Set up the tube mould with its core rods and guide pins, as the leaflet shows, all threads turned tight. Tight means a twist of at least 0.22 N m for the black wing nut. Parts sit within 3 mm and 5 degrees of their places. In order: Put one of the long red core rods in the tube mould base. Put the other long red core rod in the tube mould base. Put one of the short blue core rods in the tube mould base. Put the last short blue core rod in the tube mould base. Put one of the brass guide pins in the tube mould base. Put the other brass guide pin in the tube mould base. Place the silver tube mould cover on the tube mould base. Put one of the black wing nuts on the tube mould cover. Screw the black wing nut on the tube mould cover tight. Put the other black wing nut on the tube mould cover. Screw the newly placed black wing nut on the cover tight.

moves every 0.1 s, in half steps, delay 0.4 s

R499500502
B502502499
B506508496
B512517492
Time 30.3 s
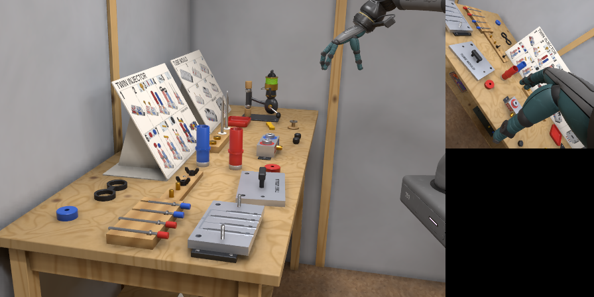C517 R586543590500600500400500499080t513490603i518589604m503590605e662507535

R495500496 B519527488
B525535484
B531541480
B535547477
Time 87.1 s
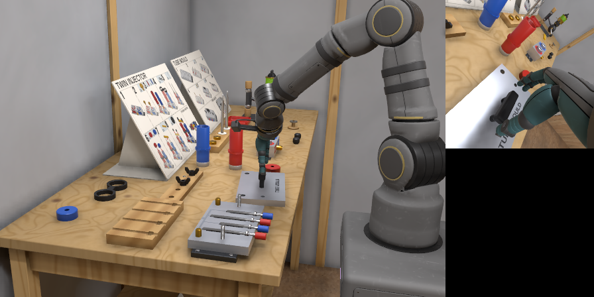C517 R529603547501600500512500599074t512496604i520583605m505582605e581510487

hold
Rt500503500i500497500m500497500
R500500500t500505500i500495500m500495500
Rm500495500
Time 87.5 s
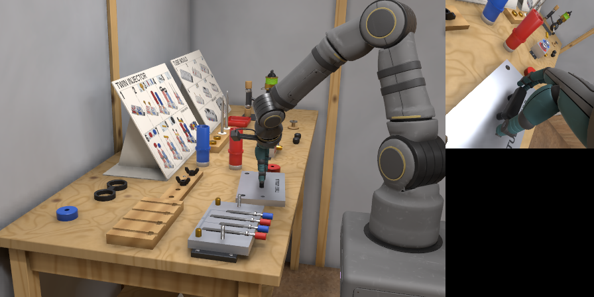C517 R529607547501600500512500599074t512496604i520583605m505582605e580510489

Rt500505500i500496500m500495500
Rt500505500i500495500m500495500
Rt500505500m500495500
Rt500505500i500495500m500495500
Rt500501500i499500500m500499500
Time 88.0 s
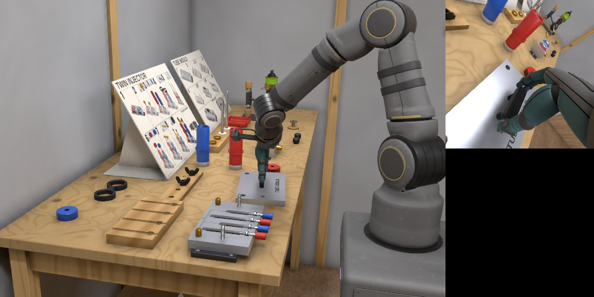C517 R529607547501600500512500599063t513501605i520578605m505577605e580510489

Rt501514499i499494500m500494499
Rt502528497i499487500m500487498
R500496500t503537492i499481498m500482496
R499480502
R498462499t502536491i499480498m499481496
R495438493
R492426481
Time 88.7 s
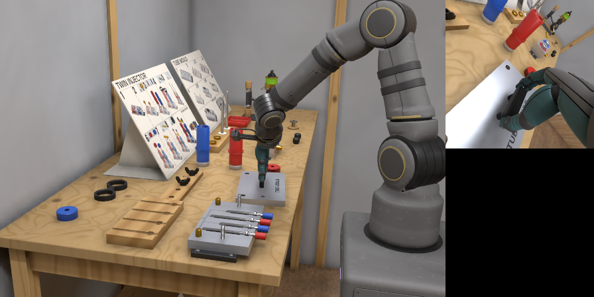C517 R529607547501600500512500599054t513507605i520574605m505574605e580510489

R482414458500502500500t503536491
R472416432500504500500
R464434407500506500500
R458456392499506502500
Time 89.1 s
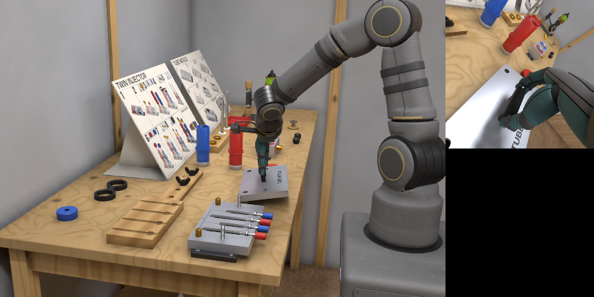C517 R528599545501600500512500599054t512507605i520573605m505574605e582509483

R454474384499506502500
R454484381500506500500
R454490381498506499500
R454494381498506499500
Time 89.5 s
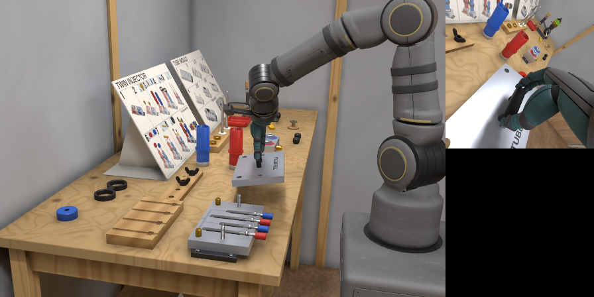C517 R523588531500600500515500599054t512507605i520573605m505574605e585507474

R454496381499506502500e465508528
R456498383500506500500e454514535
R458500395499506502500e447516537
R463502409499506502500e445520528
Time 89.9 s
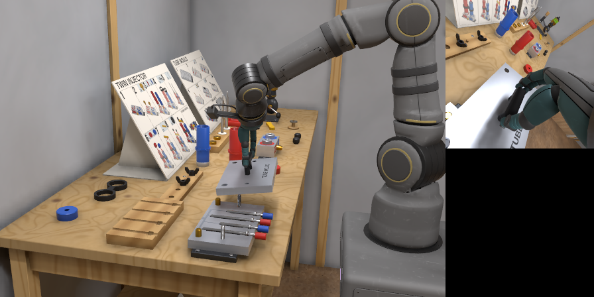C517 R514586510501600500519500598054t512507605i520573605m505574605e583507474

R472504429e451518520
R482506452500504500500e462516513
R490504474e478510505
hold
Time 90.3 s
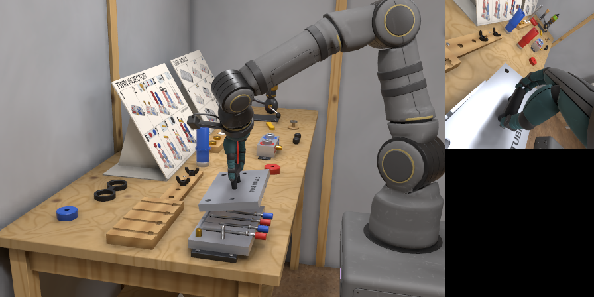C517 R507587491500600500523500597054t512507605i520573605m505573605e574510480

hold
R502494501
hold
hold
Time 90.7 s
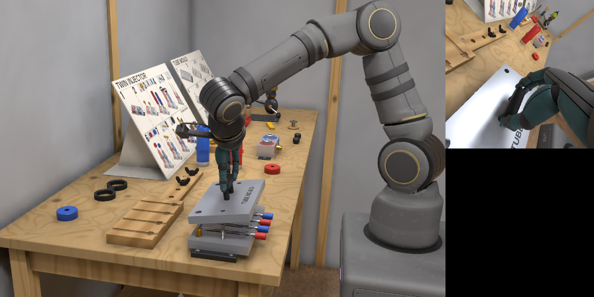C517 R504589484500600500524500597054t512507605i520573605m505573605e569512482

hold
R502496501
R500500500503500500500
R500504500
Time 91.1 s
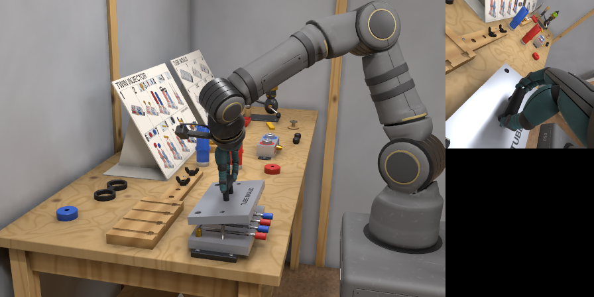C517 R504589484500600499524500597054t512507605i520573605m505573605e569512482

R499508502503500500500
R499508502
R502506501502500501500
R503504500503500505500
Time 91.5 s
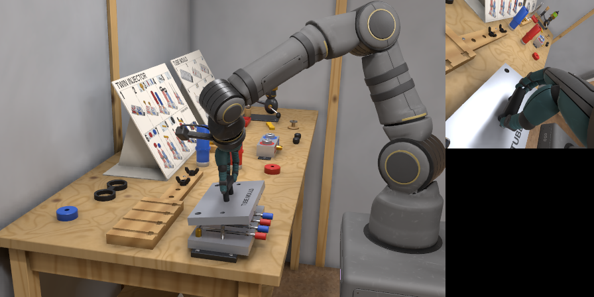C517 R504590484500600501524499597054t512507605i520573605m505573605e568513482

R506502499503500510500
R508500499503500512500
R508498499503500512500
R508498499503500512500
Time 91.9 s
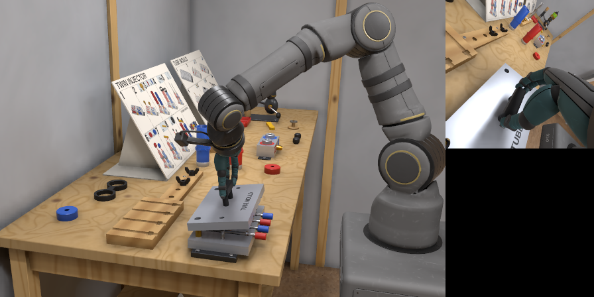C517 R504592484500600502524499597054t512507605i520573605m505573605e567513482

R508500499503500512500
R507502501503500512500
R507504501503500510500
R503506500
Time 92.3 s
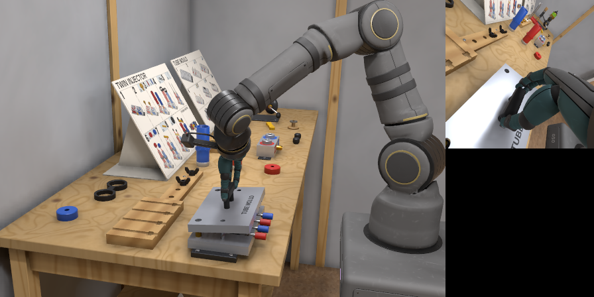C517 R505593484492600503524499597054t512507605i520573605m505573605e570511480

R503506500
R502508501
R502508501
R502508501
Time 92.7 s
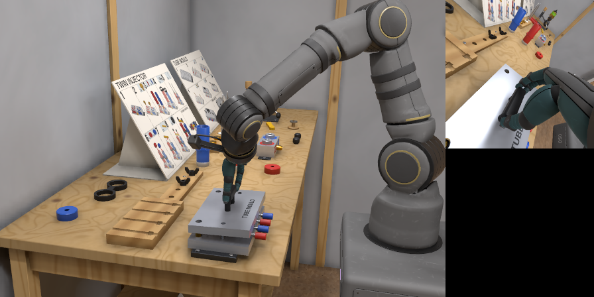C517 R506595484486599505525499597054t512507605i520573605m505573605e573510478

R500508500
R500508500
R500506500
hold
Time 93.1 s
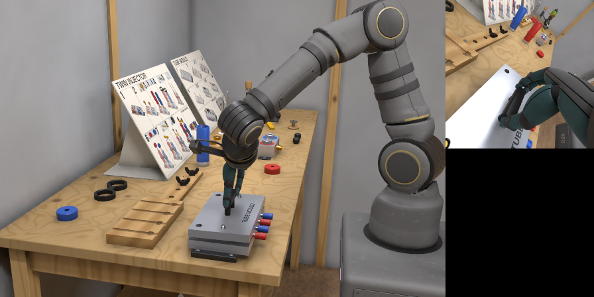C517 R506598484486599505524499597054t512507605i520573605m505573605e571511479

R502494501t503537488i498478496m500478495
hold
hold
Rt504538488
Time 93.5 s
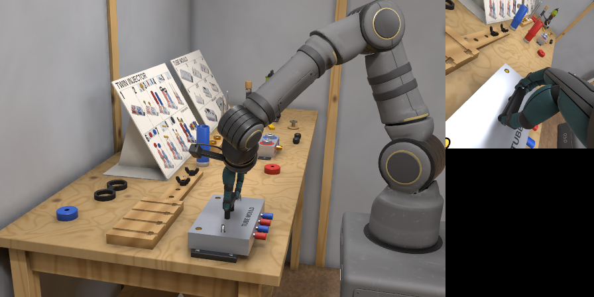C517 R506599483486599505524499597048t512511605i520571606m505571605e570511480

R499502502
hold
Rm500478494
R499494502500500500500
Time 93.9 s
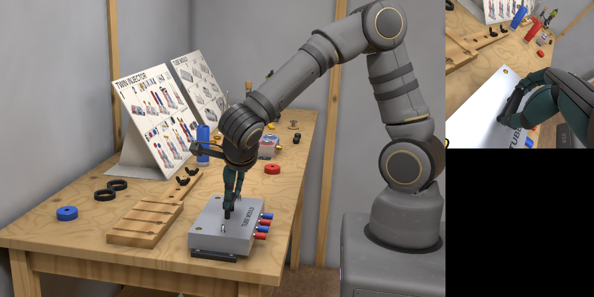C517 R506598483486599505524498597047t512510605i520570605m505570605e571511479

hold
hold
R500498500
Rt504540487i499479496
hold
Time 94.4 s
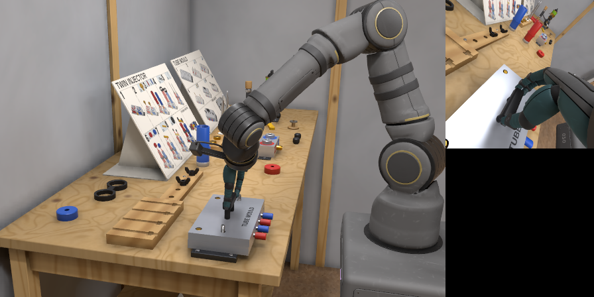C517 R506597484486599505525498597047t512510605i520569605m506570605e571511479

R500506500t502523496i499488499m499488498
Rt500502500i499499500m500499500
Rt500499500i499501500m500501500
Rt500499500m500501500
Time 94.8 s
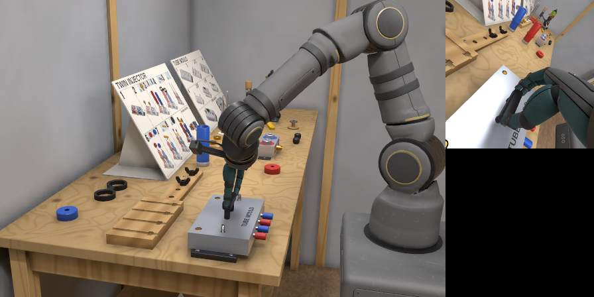C517 R506597484486599505525498597048t513509605i521570605m506570605e571511479

Rt500499500i500501500m500502500
Rt500498500i500502500m500502500
R499500502t500492499i500507500m500507500
Rt500487499i500514499m499514499
Rt500490500i500510500m499511500
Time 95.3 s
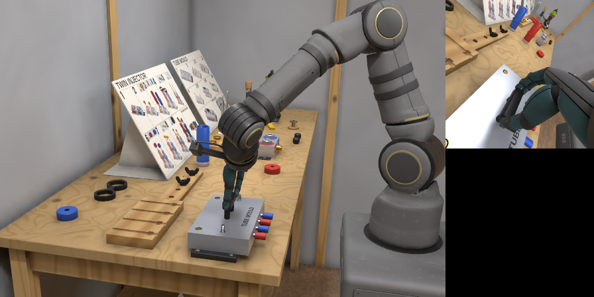C517 R506598483486599505524498597054t513506605i520573605m507573606e571511479

Rt500496500i500504500m499504500
Rt500501500i500497500m499497500
Rm500496500
hold
hold
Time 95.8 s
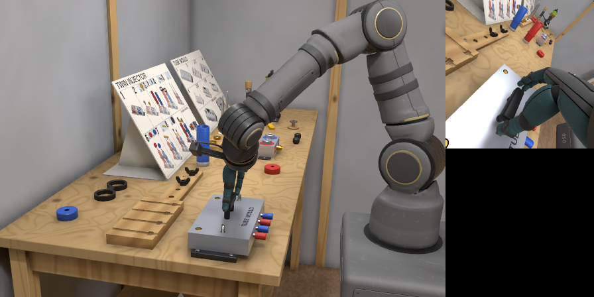C517 R506598483486599505524498597078t512494604i520585605m506585605e571511479

R500492503
R499476504500498500500
R493458515500492500500
R484450533498478499500
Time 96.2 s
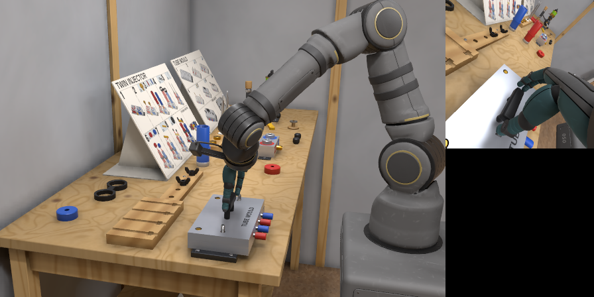C517 R506598483486599505524498597072t512497604i520581605m506582605e571511479

R477450551498466496500
R474456561498458496500
R472460564500456497500
R470466566500456497500
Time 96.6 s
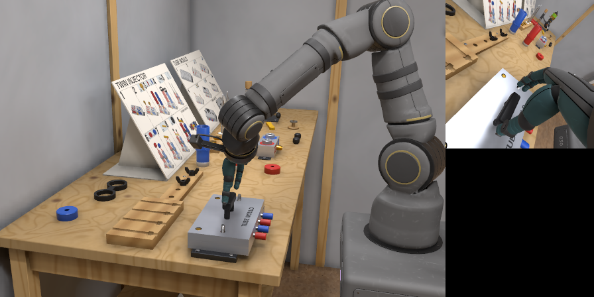C517 R505592486486599504520498598072t512497604i520581605m506582605e575509477

R469472565501456496500
R469476565501454496500
R470480563501454496500
R472484564501456496500
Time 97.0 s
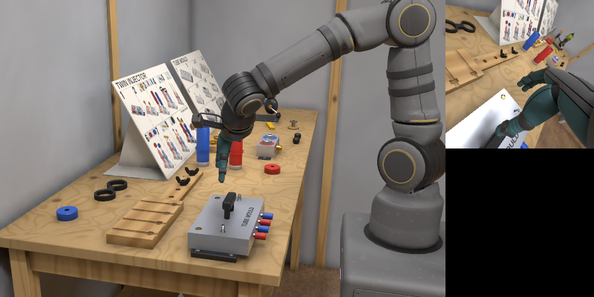C517 R500585496488599500494499600072t512497604i520581605m506582605e582508473

R472490564501456496500
R472494564501456496500
R472500564502454497500
R470506563502454497500
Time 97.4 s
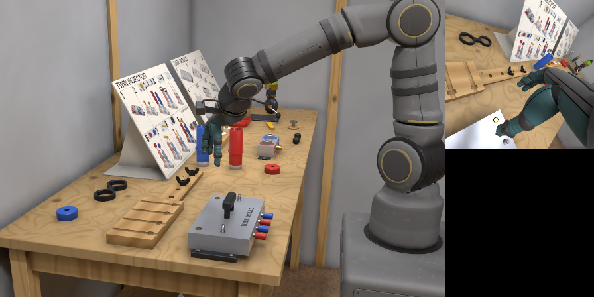C517 R495581507491600497467500594072t513497604i520581605m506582605e583508474

R469514565502456497500
R470522563502456497500
R472530564504456498500
R472538564503456500500e484530584
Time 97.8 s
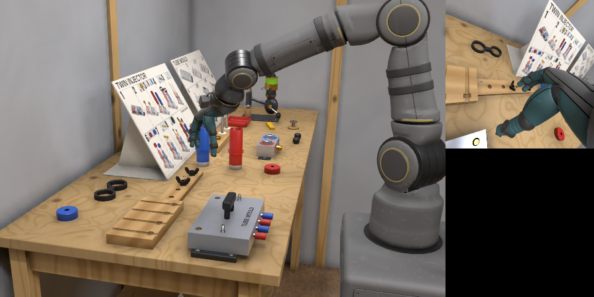C517 R490581519495600496442500582072t513497604i520581605m506582605e581508479

R470548563503456500500
R470556563502456497500
R471564562504454498500
R473570560504456498500
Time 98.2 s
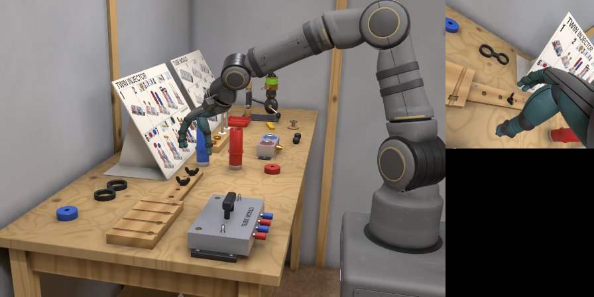C517 R485586530498600497423500563072t513497604i520581605m506582605e577512491

R476568555503460500500
R479556545503468500500
R487540533503478500500
R492520517503488500500
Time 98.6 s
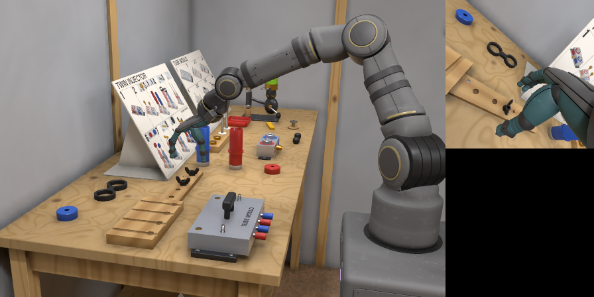C517 R480596541500600498408501540072t512497604i520581605m506582605e575522509

hold
hold
hold
hold
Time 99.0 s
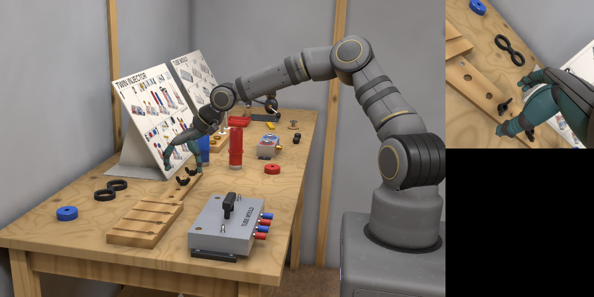C517 R477605548501600500403501525072t513497604i520581605m506582606e573532519

hold
Ri499501500m499496499
Rt500498500i497504500m499480494
Rt500495500i495506500m499462479
Rt500494499i494506499m500462465
Rt500495499m500475464
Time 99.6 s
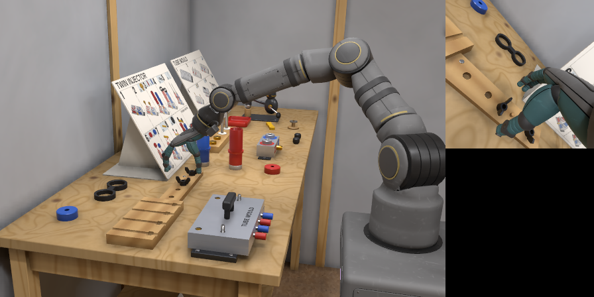C517 R477605548501600500403501525072t513497604i520582605m506581605e573532519

Ri498502499m500491480
Ri499500500m501498490
Rm500499496
hold
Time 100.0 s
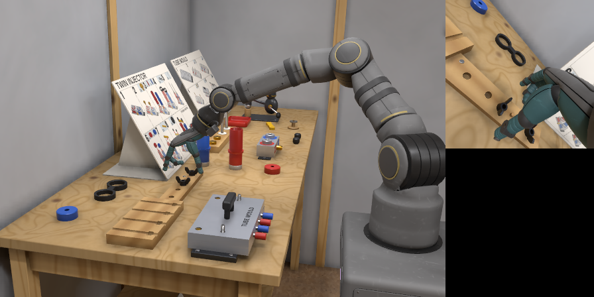C517 R477605548501600500403501525060t512491604i514589604m504539573e573532519

hold
R498504499500506500500t500506501i499498500
R498508499499510502500t500512501i499493501
R498514499499512502500t501516501i500489501
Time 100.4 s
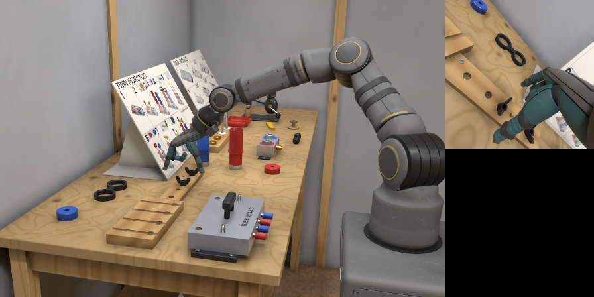C517 R477605548501600500403501525060t512489603i513588604m505537563e573532519

R500520500i500486501
R500524500500506500500t500508501m500500499
R500524500t500503500i500499500
R500516500t499503500i500499500
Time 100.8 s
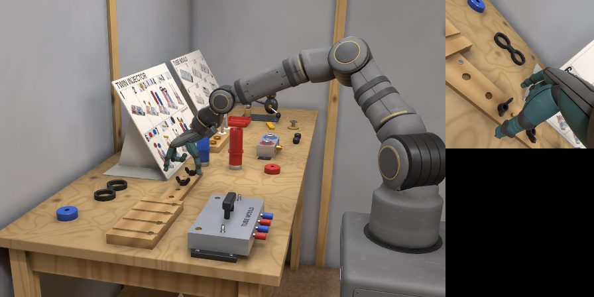C517 R477606547500600500404500529046t513500604i512582605m505536563e572531518

Rt501514499i501488500m500500499
Rt500499500i500498500m500500501
Rt500505500i500494500m501500500
Rt500493500i500505500m500500501
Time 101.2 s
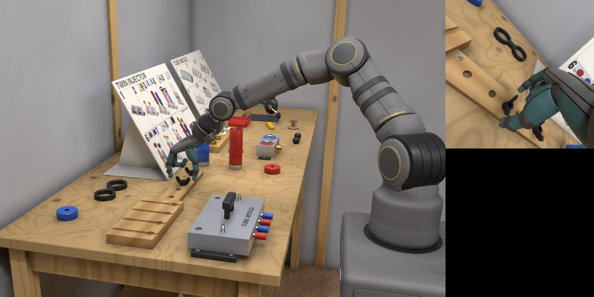C517 R477610547500600499405500532035t513507605i513574605m505536562e570532517

Rt500501500i500497500
Rt500504500i500495500
Rt500505500i500496500
Rt500505500i500495500
Rt500505500i500494500
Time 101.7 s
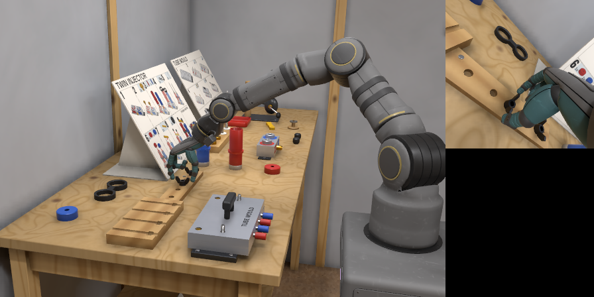C517 R477610547500600500405500532029t513511605i513569606m505536562e570532517

Rt500501499i500497499
Rt500505499i500494499m500500499
Rt500510498i501490498m500500497
R500496500
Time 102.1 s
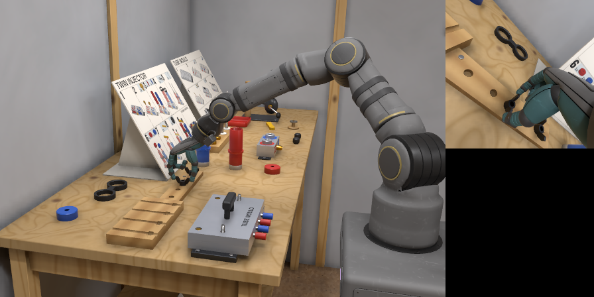C517 R477610547500600500405500532024t513514605i513565606m505536563e570532517

R501476498500498500500t500511498i501490498m500500497
R507452491500494500500m500500497
R526434467500482500500
R546434442500470500500t501510499m500500497e570466492
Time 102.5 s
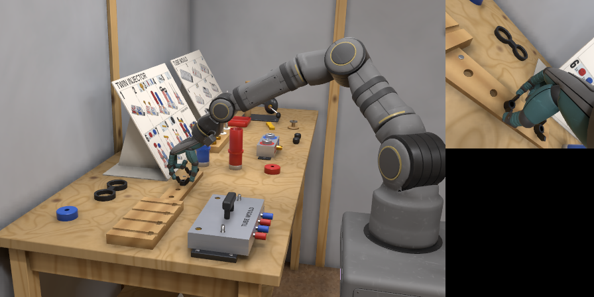C517 R477610547500600500405500532022t513515604i513563605m505536561e570532517

R562450422500460500500e583468495
R570468413500456500500e585478496
R572486407500454500500m500500498e582486499
R572494407500452500500e580496502
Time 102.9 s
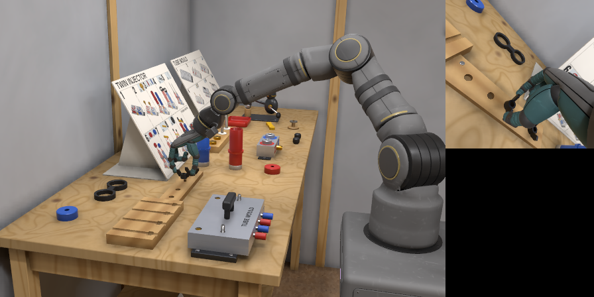C517 R479602544500600500403500526022t512515604i513563605m505536558e577527516

R572498407500452500500e577504506
R574500408498452499500t501511498m500501498e575512506
R574500408498454499500e571518508
R568500411498456499500
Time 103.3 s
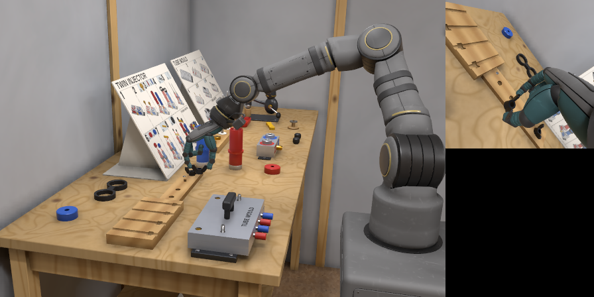C517 R492597529500600501400500500022t513515605i513563605m505536555e592524515

R557500425498462499500
R543500443498470499500
R526500467498482499500
hold
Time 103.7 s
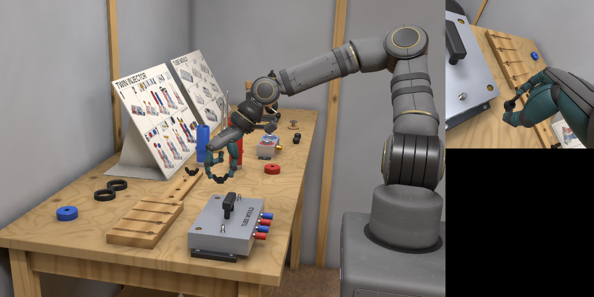C517 R504597512500600501404500472022t513515604i513563605m505537553e604526516

R502500497
hold
hold
R498502499
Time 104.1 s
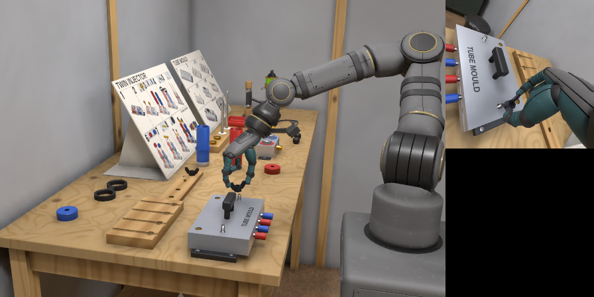C517 R512597503500600501410500456022t513515604i513563605m505537553e609528516

R498506499497500500500
R497510500
R497512500497500500500
R499512502
R500512500
